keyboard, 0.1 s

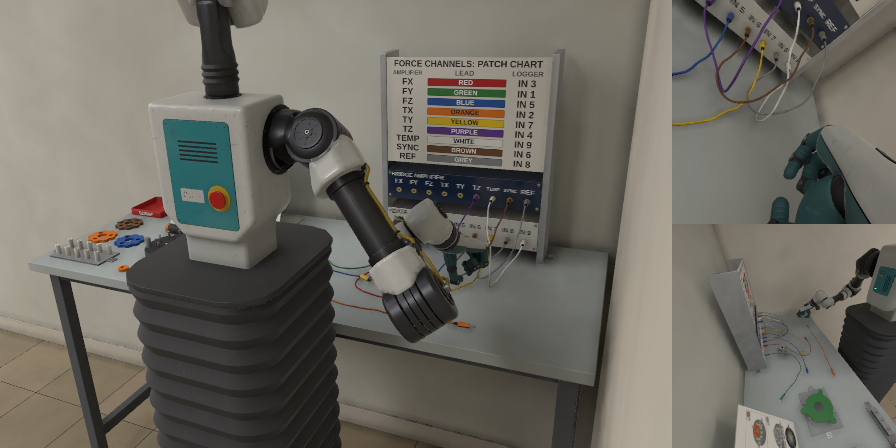R 269 636 1242, 19 98 -3, 71 -12 70, 10, tips 17 29 106, 17 64 108, 6 44 74, -10 40 66, -22 39 60. Base. Camera 736, -2 36 93, 100 5 0

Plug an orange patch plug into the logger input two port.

> a3 f6 s5 k2 q4
